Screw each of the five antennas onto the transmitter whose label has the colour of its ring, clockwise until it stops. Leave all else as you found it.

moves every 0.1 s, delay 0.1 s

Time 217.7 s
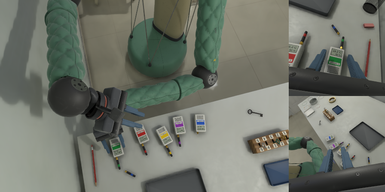C571 R496644281571570491486500401022e424643403 L468720265526571435408499462045e567710350

R512505506460463503500e508509499 L510488476503479504500
R512505506460463503500e508508499 L511494473503476504500
R512504507459463503500e509510499 L511497473503474503500
R512504506459464503500e510510499 L511496476503475502500
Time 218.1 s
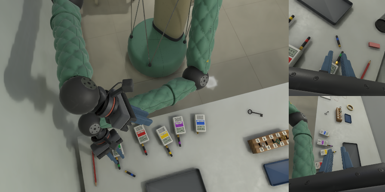C571 R501647283573567490539446426022e425649404 L472717253541576449425497434022e556707347

R512504506459465503500e510510499 L510496480503477502500
R513504507458464504500e511510499 L509495483503479501500e453491502
R513505507458465504500e511509499 L506495489502486500500e448502513
R513504507457465504500e510510499 L502497495501491500500e453505517
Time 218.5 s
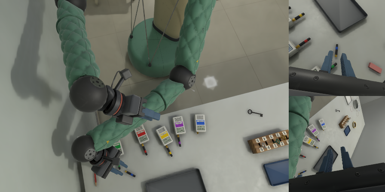C571 R506650285576564489564423498022e426655405 L477716244553579469450499413022e540702345

R512504506456466504500e510510500 L501499499e470502511
R512504506457467504500e510510500
R512504505461470504500e510508500
R510503505468475503500e510506499 L501499501
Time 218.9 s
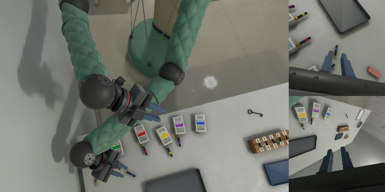C571 R512652287579561488550450571022e428660406 L477716243555579473455500411022e529705350

R506502504476482502500e508504499
R503500503485489501500 L500498502
R501499503493495501500
hold
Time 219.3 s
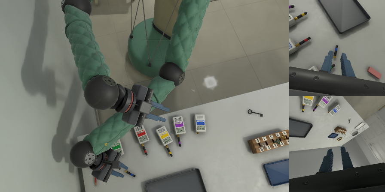C571 R514654288580559488531477592022e429663407 L477716243555579472455500411022e529705350

hold
R500497502500500500500
L500498501
R500498501 L501501501
L502505501
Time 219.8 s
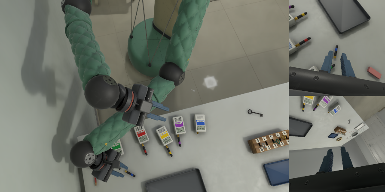C571 R514654288580559488531478593022e429663407 L477716243555579472455500411022e529705350

R500498502 L504512500
L504517499
L505520499
L504518500
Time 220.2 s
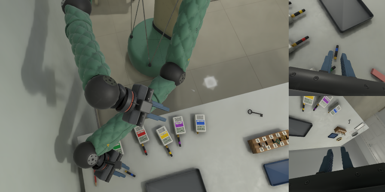C571 R514654288580559488531478593022e429663407 L479722243555579472455500411022e530707351

L503516501
L502511501
L501506501
L500502501
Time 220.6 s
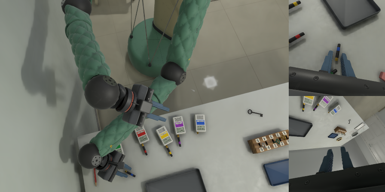C571 R514654288580559488531478593022e429663407 L480729242555579472455500411022e531709353

hold
L500498501
L500498501500500500478
hold
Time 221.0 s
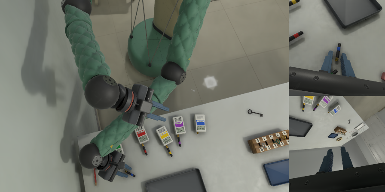C571 R514654288580559488531478593022e429663407 L480730242555579472455500411022e531709353

hold
L501498501
hold
hold
hold
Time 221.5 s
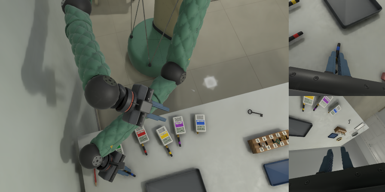C571 R514654288580559488531478593022e429663407 L480730242555579472455500411008e531709353

L500492501
L500484501
L502475501498503501500
L506471501496506501500
L511471499493512502500
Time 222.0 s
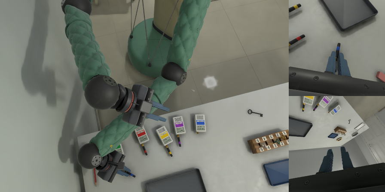C571 R514654288580559488531478593022e429663407 L480725242554579470453499412008e533709352

L515474498490518503500
L519481498487522503500
L521484499485524502500
L520485500485524499500e557514512
